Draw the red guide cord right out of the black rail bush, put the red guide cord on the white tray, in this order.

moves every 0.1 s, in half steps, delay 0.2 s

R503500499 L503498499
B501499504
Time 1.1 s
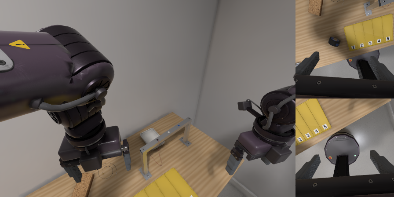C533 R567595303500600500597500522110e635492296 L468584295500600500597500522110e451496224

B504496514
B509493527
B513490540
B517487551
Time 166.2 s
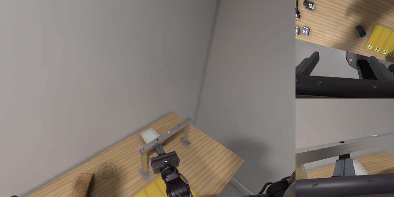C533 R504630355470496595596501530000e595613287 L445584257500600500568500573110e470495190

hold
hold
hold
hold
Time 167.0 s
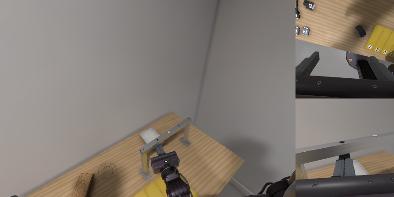C533 R504630355470496595596501530000e595613287 L445584257500600500568500573110e470495190

hold
hold
hold
hold
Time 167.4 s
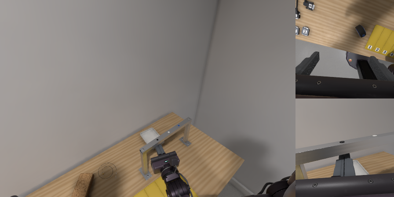C533 R504630355470496595596501530000e595613287 L445584257500600500568500573110e470495190

hold
hold
hold
hold
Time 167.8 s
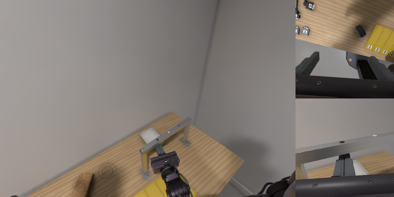C533 R504630355470496595596501530000e595613287 L445584257500600500568500573110e470495190

hold
hold
hold
hold
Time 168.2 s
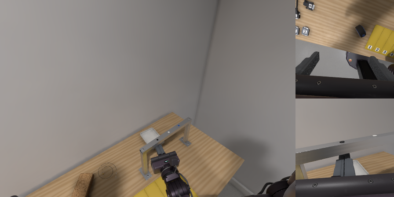C533 R504630355470496595596501530000e595613287 L445584257500600500568500573110e470495190

hold
hold
hold
hold
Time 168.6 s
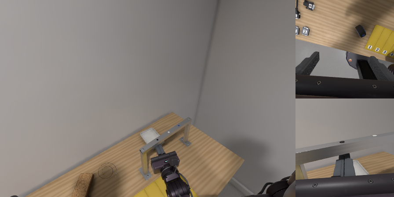C533 R504630355470496595596501530000e595613287 L445584257500600500568500573110e470495190

hold
hold
hold
hold
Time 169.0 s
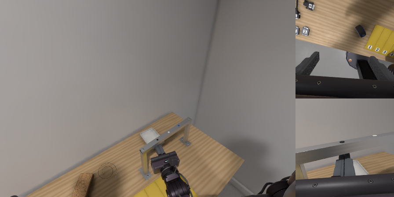C533 R504630355470496595596501530000e595613287 L445584257500600500568500573110e470495190

hold
hold
hold
hold
